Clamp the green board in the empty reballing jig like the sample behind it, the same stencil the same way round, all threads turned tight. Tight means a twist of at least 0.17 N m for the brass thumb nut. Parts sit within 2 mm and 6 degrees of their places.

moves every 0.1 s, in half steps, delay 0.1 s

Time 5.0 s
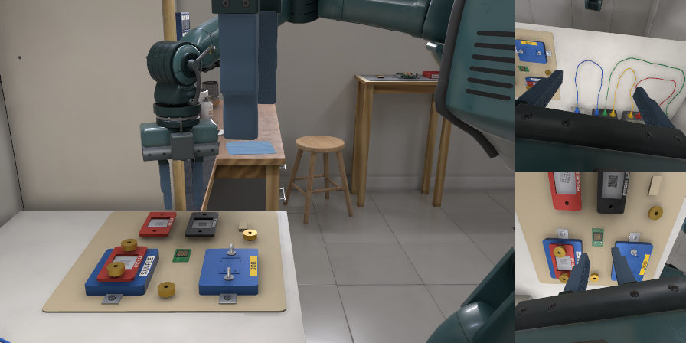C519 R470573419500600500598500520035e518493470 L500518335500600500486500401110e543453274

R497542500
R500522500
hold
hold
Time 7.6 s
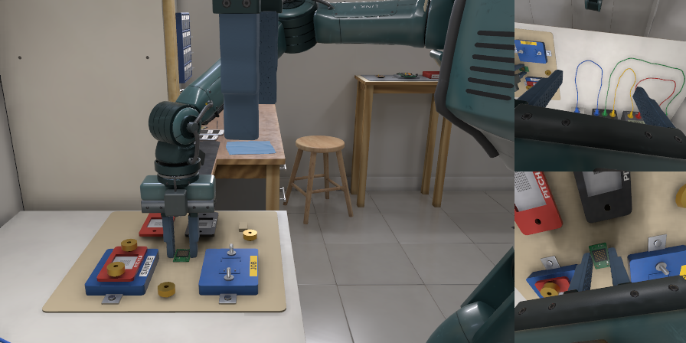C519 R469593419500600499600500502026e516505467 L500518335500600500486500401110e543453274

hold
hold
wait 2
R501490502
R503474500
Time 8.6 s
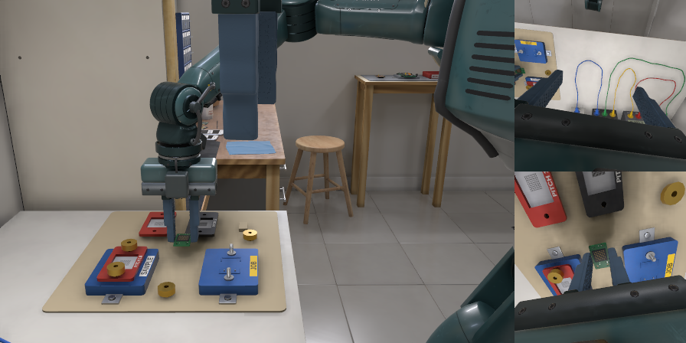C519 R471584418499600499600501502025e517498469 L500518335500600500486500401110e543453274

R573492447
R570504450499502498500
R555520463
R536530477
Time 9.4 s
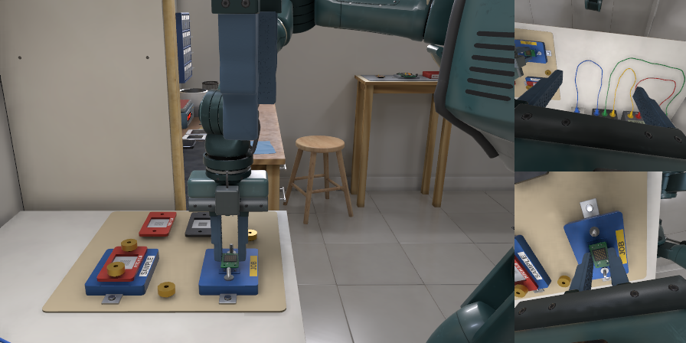C519 R490587404500600499600500500022e516496465 L500518335500600500486500401110e543453274

hold
R500500500500500500496
hold
R500500500500500500496
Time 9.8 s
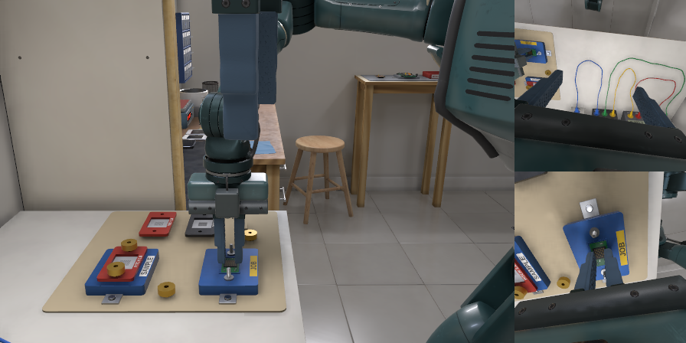C519 R490587404500600499600500500014e516496465 L500518335500600500486500401110e543453274

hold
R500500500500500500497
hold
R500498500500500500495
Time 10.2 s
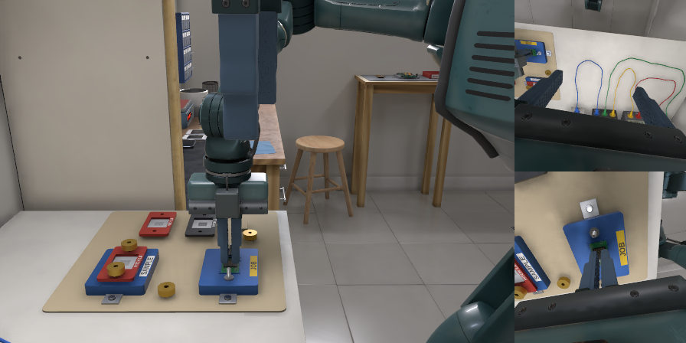C519 R490587404500600499600500500003e516496465 L500518335500600500486500401110e543453274

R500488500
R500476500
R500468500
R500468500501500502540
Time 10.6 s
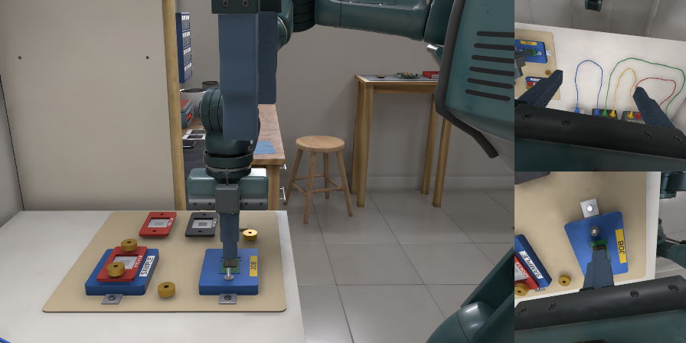C519 R490585404500600499600500500000e516495466 L500518335500600500486500401110e543453274

R500480500500500500540
R500494500500500500540
R498500501500500500534
hold
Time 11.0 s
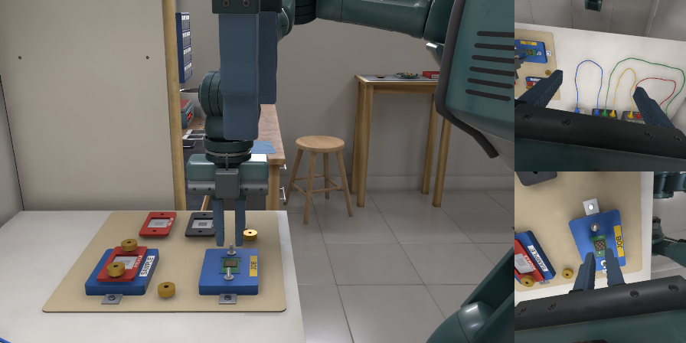C519 R490580404500600499600500500021e517492466 L500518335500600500486500401110e543453274

R500500500
hold
hold
hold
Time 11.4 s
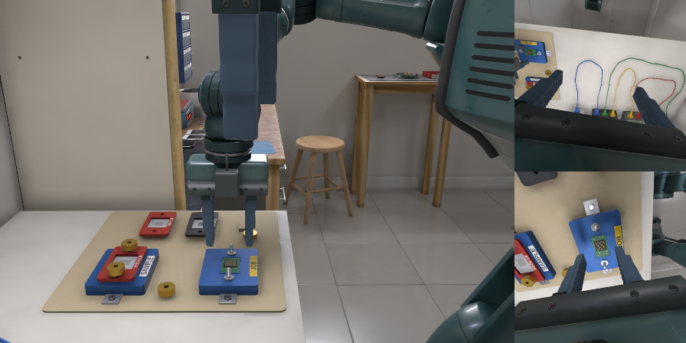C519 R490580404500600499600500500046e517492466 L500518335500600500486500401110e543453274

hold
R494500505500488500519
R489500512500472500500
R480500523500450500500
R474500531501432502500
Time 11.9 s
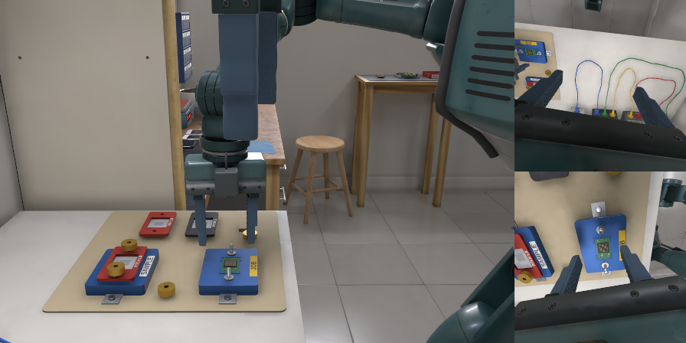C519 R488580406500600499599500515064e517493467 L500518335500600500486500401110e543453274

R468500536501420502500
R465500539500412500500
R464502541500410500500
R466502540501410502500
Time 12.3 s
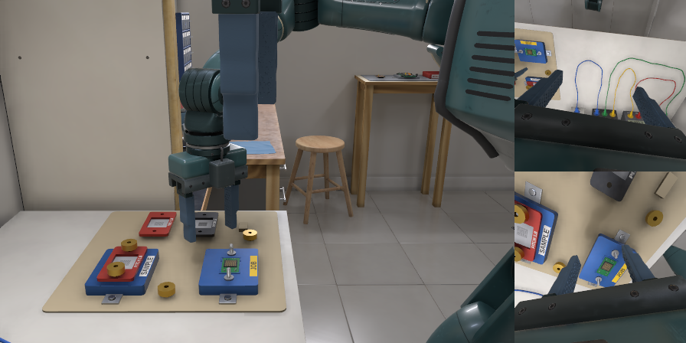C519 R481580414500600499572501570065e519495472 L500518335500600500486500401110e543453274

R465500539501412502500
R465500539500410500500e506508513
R466500540500410500500e504504507
R466500540500410503500
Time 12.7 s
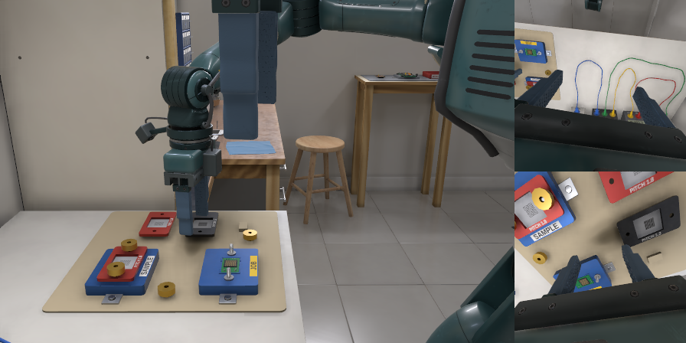C519 R474580423501600499513501599065e520498475 L500518335500600500486500401110e543452274

R465500539500410503500
R465498539501410502500
R466502540500410500500
R465502539500410500500
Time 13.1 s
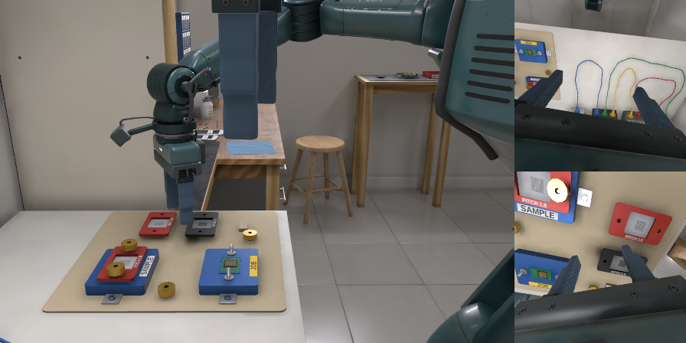C519 R466580431500600499448501585065e521500477 L500518335500600500486500401110e543453274

R465500539501410502500
R466500537501410502500
R467502539501416502500
R471506533500424500500
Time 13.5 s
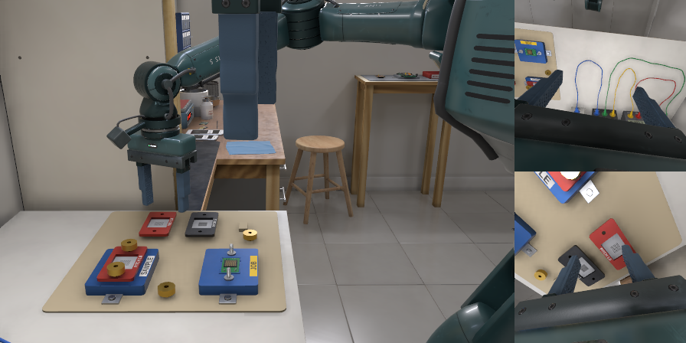C519 R459581440500600499406500534065e521504477 L500518335500600500486500401110e543453274

R480514523500446500500
R489518512500470500500
R495514504501486502500
hold
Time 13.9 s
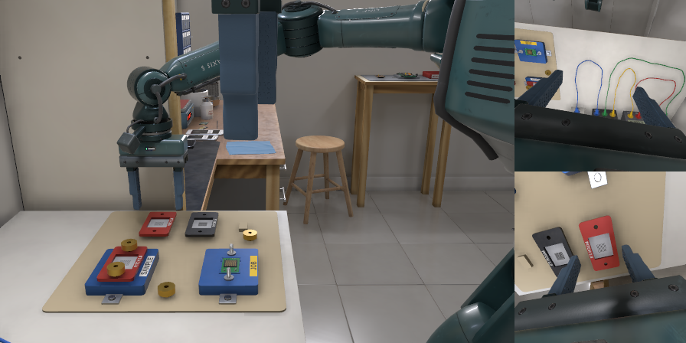C519 R455584445501600499400501501065e520507475 L500518335500600500486500401110e543453274

hold
hold
R500512500500502500500
R499524498
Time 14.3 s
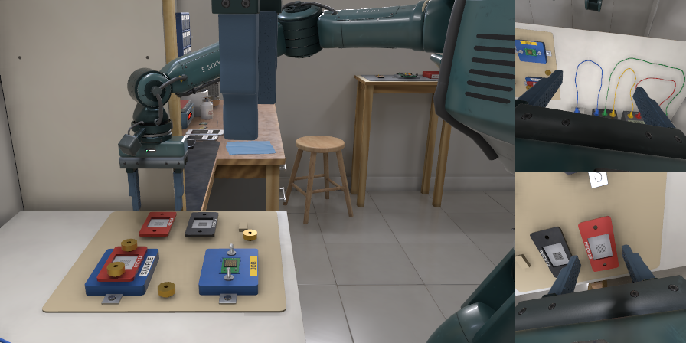C519 R455584444500600500400500500065e520508475 L500518335500600500486500401110e543453274

R499530498
R500530500e499510493
R500522500498500501500e499504496
R500514500
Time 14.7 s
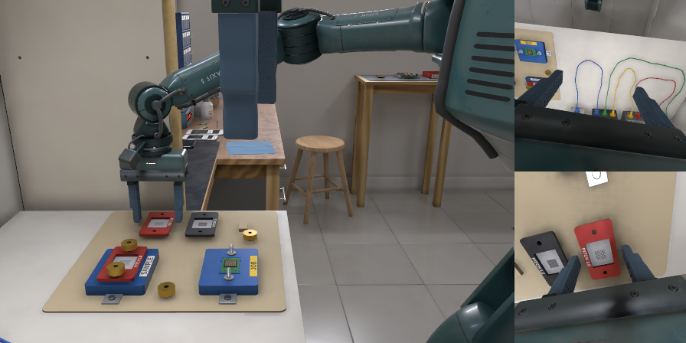C519 R454590444500600499400500500065e519510474 L500518335500600500486500401110e543453274

R500508500
hold
hold
R500500500500500500494
hold
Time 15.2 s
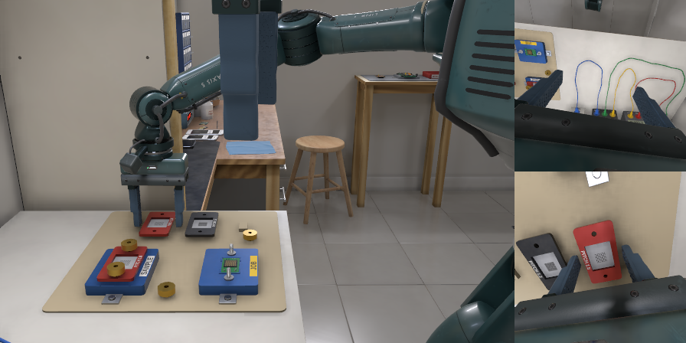C519 R455592444499600499400499500065e519511473 L500518335500600500486500401110e543452274

R500500500500500500494
R500498500500500500494
hold
R500500500500500500494
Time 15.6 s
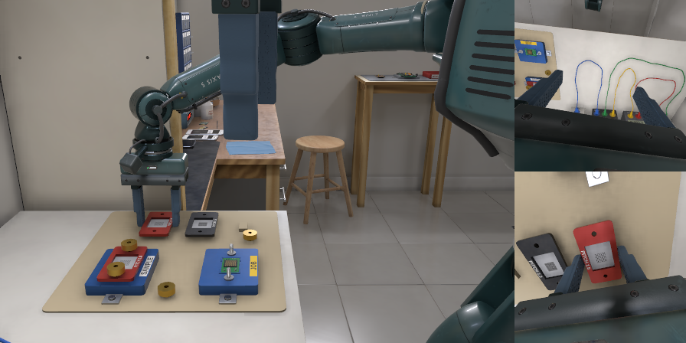C519 R455592444499600499400499500053e519511473 L500518335500600500486500401110e543452274

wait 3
R500500500500500500494
hold
hold
R500488500
R502474499
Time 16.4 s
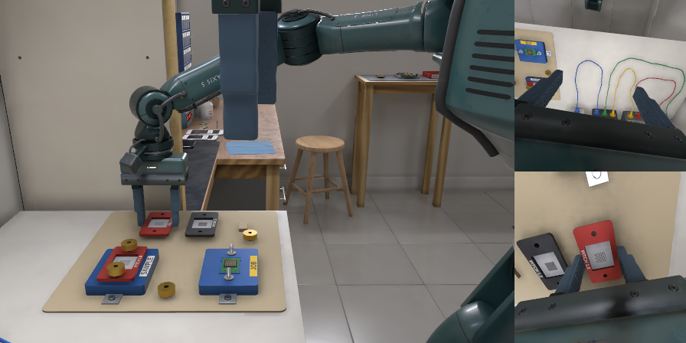C519 R455591444500600499400500500051e519511473 L500518335500600500486500401110e543452274

R509454489
R523446475
R542460453
R557482435
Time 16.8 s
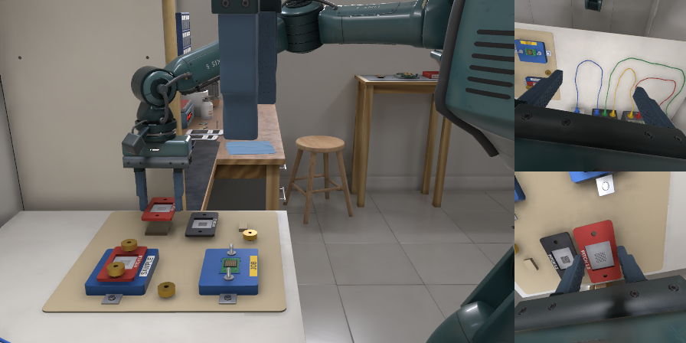C519 R458582440499600499400499500051e520505476 L500518335500600500486500401110e543452274

R565494428
R566498427
R566500427
R566500427
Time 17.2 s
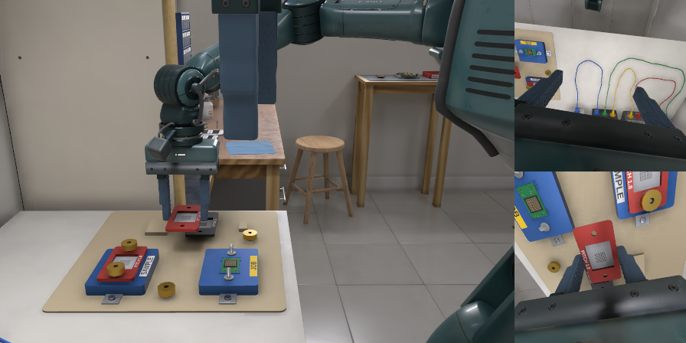C519 R472581424499600499400499500051e521502477 L500518335500600500486500401110e543452274

R565500428
R560502432e486490472
R551506443499502498500
R540510455
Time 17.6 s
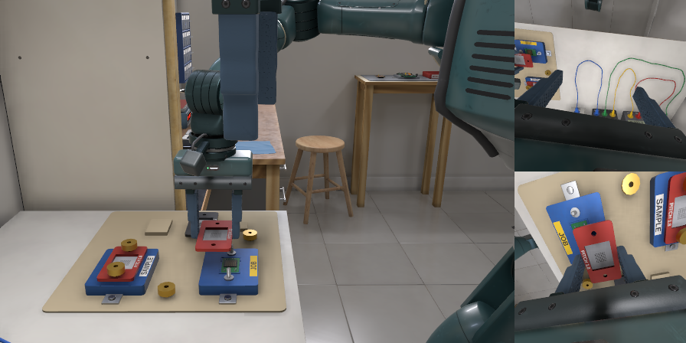C519 R486581409499600499400499500051e519500473 L500518335500600500487500401110e543453274

R525514473
R511516488
R503512497
R500504500
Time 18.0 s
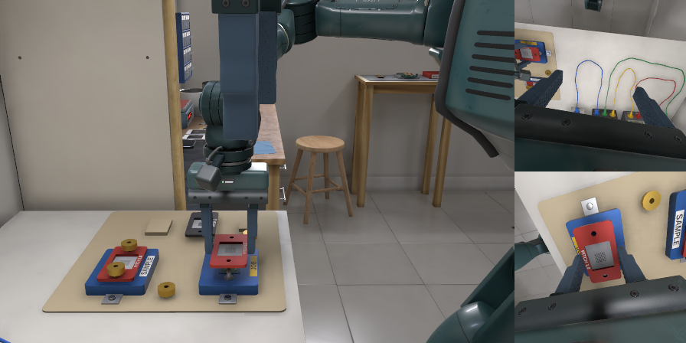C519 R490584404500600499400500501051e517501469 L500518335500600500486500401110e543453274

hold
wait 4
R500502500
R499504498500498500500
R499508498
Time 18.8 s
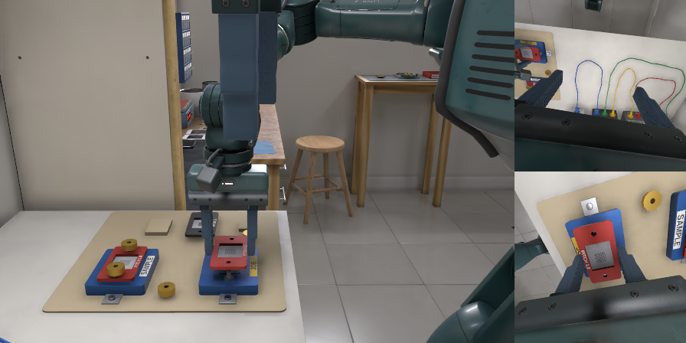C519 R490584404500600499400500501051e517501469 L500518335500600500486500401110e543453274

R500510500
R500514500
R500516500
R500514500
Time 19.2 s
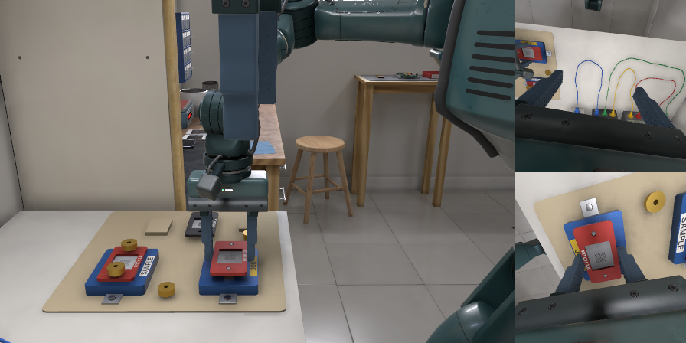C519 R490587404500600499400500500051e517503469 L500518335500600500486500401110e543453274

R500510500
R500506500
hold
hold
R501502502500500500510
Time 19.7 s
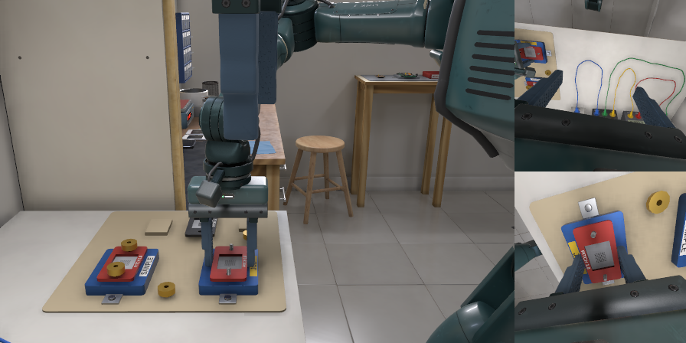C519 R490589404500600499400500500051e517504468 L500518335500600500486500401110e543453274

hold
hold
hold
R500492500
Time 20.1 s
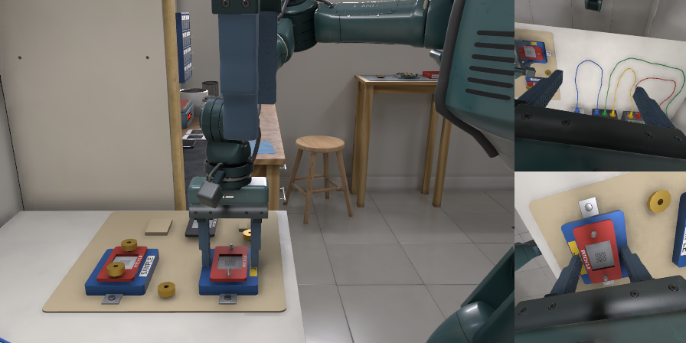C519 R490589404500600499400500500061e517504468 L500518335500600500486500401110e543453274

R500478500
R502466511500486500494
R506462532500462500500
R511468549500440500500
